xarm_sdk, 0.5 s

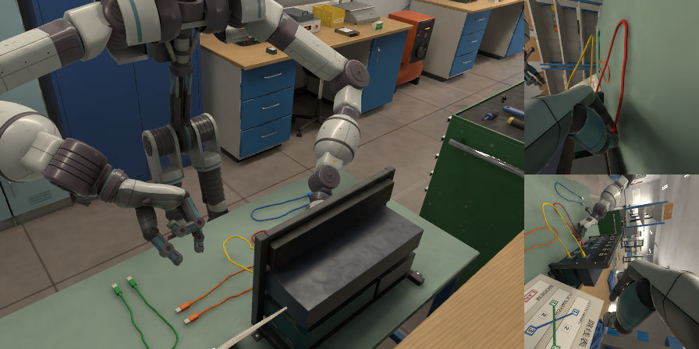R 671 -400 1126, 76 4 -65, -1 100 5, 13, tips 21 34 153, 23 82 155, 9 54 92. L 627 56 787, 79 -17 -59, 17 98 -5, 0, tips 20 -43 153, 24 -72 155, 9 -54 81. Base. Camera 1205 -675 1710, -63 54 -57, 63 78 4
right.set_servo_cartesian([671.4, -400.5, 1125.5, 175.6, 49.7, 177.0])
right.set_gripper_position(94)
right.move_thumb(20.8, 34.2, 153.0)
right.move_index(23.2, 81.8, 155.0)
right.move_middle(9.0, 53.8, 92.5)
left.set_servo_cartesian([627.2, 56.0, 786.7, -175.2, 53.7, 174.1])
left.set_gripper_position(0)
left.move_thumb(20.3, -43.0, 152.5)
left.move_index(24.1, -71.7, 154.8)
left.move_middle(8.9, -53.8, 81.0)
base.move(0.0, 0.0, 0.0)

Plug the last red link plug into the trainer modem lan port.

right.set_servo_cartesian([671.0, -400.5, 1125.7, 175.6, 49.7, 177.0])
right.set_gripper_position(92)
right.move_thumb(21.0, 34.3, 153.0)
right.move_index(23.2, 81.7, 155.0)
right.move_middle(8.9, 54.1, 91.9)
left.set_servo_cartesian([593.6, 115.4, 844.0, -171.3, 52.0, 183.6])
left.move_thumb(22.9, -51.2, 150.5)
left.move_index(25.6, -63.2, 152.3)
left.move_middle(8.8, -54.8, 79.5)
base.move(0.1, -0.1, 0.0)
